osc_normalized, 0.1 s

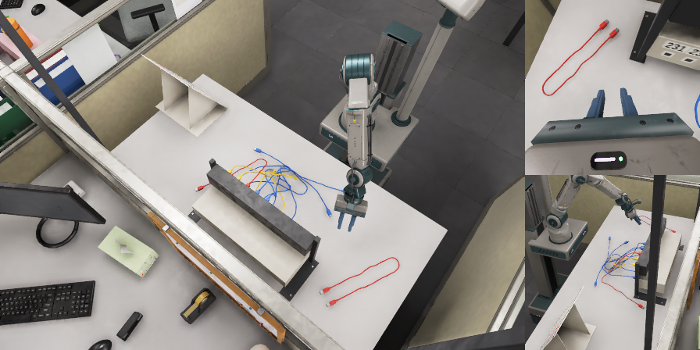R 549 243 131, 48 21 -85, 39 -92 -1, 28. Base. Camera 1088 348 1431, -35 -33 -88, -63 77 -4

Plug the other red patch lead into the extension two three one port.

[0.087, 0.099, -0.003, 0.003, 0.003, -0.109, 0.49, 0.000, 0.000, 0.000]
